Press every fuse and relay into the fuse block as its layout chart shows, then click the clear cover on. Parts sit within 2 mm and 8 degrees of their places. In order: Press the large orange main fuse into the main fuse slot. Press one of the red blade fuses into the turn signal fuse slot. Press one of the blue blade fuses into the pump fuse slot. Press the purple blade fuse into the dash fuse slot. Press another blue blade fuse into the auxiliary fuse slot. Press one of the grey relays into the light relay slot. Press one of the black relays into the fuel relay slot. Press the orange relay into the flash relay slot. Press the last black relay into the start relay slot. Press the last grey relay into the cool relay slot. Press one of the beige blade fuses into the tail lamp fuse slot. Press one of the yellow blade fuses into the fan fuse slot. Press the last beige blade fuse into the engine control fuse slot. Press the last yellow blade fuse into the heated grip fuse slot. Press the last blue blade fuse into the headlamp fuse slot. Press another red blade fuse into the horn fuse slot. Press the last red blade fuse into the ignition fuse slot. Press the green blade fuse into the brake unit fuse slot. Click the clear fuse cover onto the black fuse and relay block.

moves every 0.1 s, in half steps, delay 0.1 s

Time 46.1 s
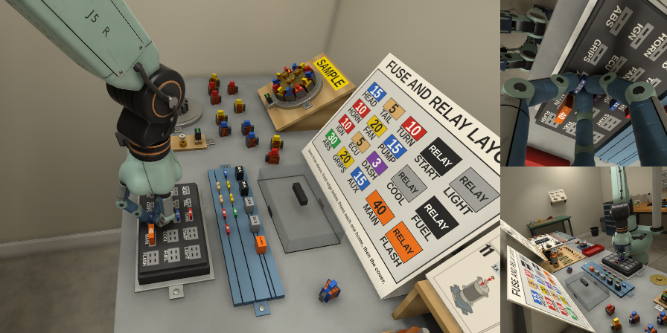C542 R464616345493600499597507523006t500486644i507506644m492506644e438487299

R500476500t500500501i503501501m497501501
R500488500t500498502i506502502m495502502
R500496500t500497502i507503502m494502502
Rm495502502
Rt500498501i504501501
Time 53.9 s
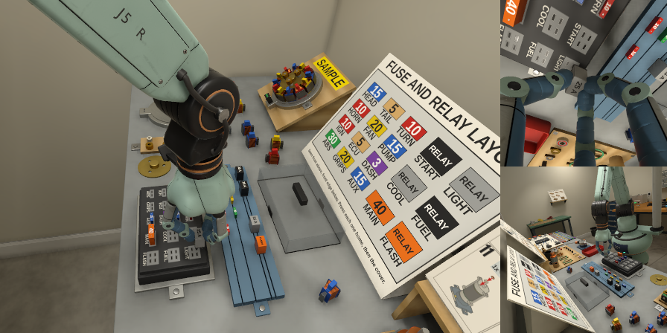C542 R487611331503600501597497522006t500480645i506505644m496505643e440485290

R499502498
hold
hold
R500504500500502500500
R499508503500504500500
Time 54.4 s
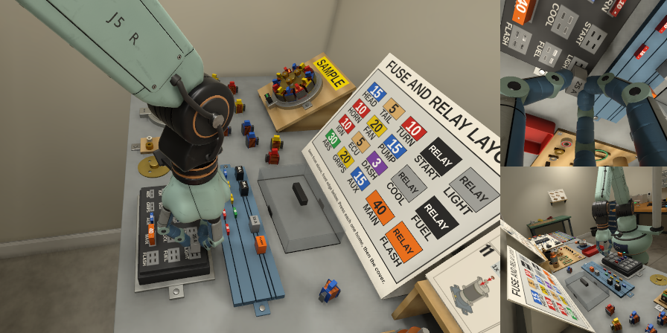C542 R486612330503600501597497522006t500480645i506505644m496505643e440484290

R499512503500504500500
R501516502
R502518499
R500522500
R500524500
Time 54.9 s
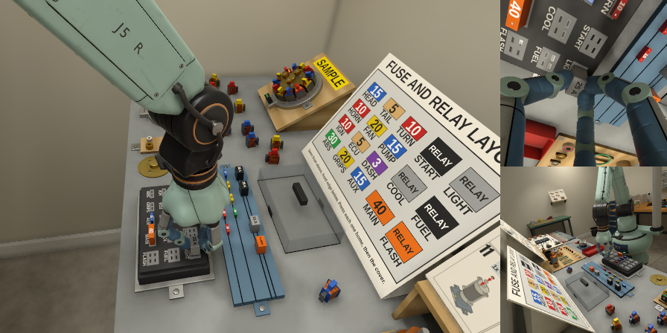C542 R486614330503600501598497520006t500480645i506505644m497505643e442486291

R503526501
Rm534477459
Rm534477460
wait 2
R501510502t500520490i478486483m521486483
R501502502t500499500i499500500m501500500
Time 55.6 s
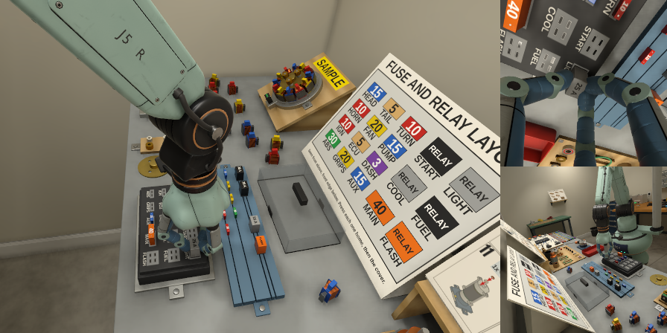C542 R486615330503600501598497520006t500480645i506505643m497505643e442486292

R501500502t500498500i501501500m499501500
R501502502t500497500i503502500m497502500
Rt500490500i513507500m486507501
Rt500486500i515508501m483508502
Rt500489501i515507502m484507503
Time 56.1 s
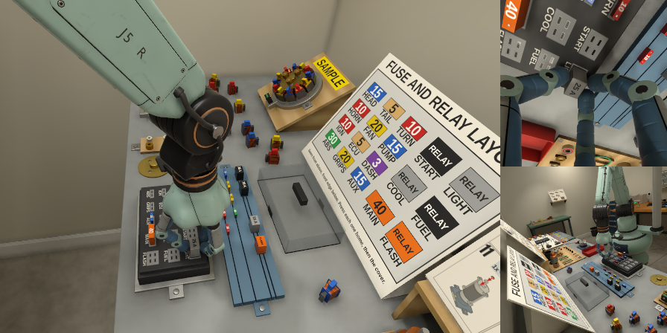C542 R486615330503600501598497520017t500475645i510508644m492508644e442486292

R500488500t500499501m490504502
R500472500t500505501i505502501m494502501
R507464515
R519464535
R530474557499498503500
